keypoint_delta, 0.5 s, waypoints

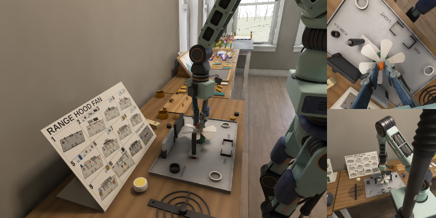R 126 420 728, 0 100 0, 61 0 -79, 21. Base. Camera 535, -2 44 90, 100 5 0

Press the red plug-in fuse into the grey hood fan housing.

R499500500494500509508500492 B500500500
